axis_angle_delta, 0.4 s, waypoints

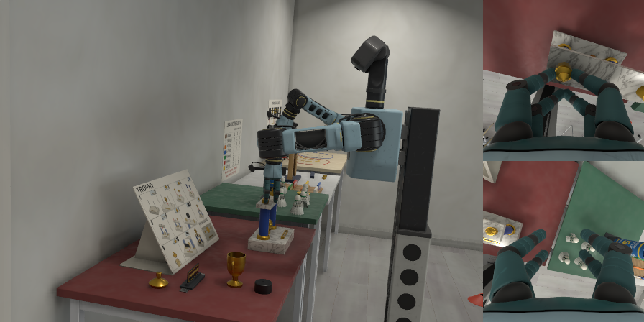R 455 -345 364, 41 -11 -91, 33 -91 25, 48, tips 19 -32 131, 19 32 131, -19 33 131, -19 -33 131. L 392 -25 192, 0 0 -100, 27 -96 0, 17, tips 18 16 130, 19 -17 130, -19 -4 130, -19 5 130. Base. Camera 57 1757 587, 25 -96 -14, -96 -26 6

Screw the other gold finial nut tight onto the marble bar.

right position: 0.0 0.0 0.0; rotation: -0.76 0.64 -0.09 0.1; gripper: 4.9; thumb: 0.0 0.0 0.0; index: 0.0 0.0 0.0; middle: 0.0 0.0 0.0; ring: 0.0 0.0 0.0
left position: 0.5 1.8 0.1; rotation: 0.00 0.00 -1.00 59.5; gripper: 0.2; thumb: 0.0 -2.7 -1.4; index: 0.0 3.8 -2.4; middle: 0.0 3.5 -2.9; ring: 0.0 -3.6 -2.9
base: 0.0 0.0 0.0
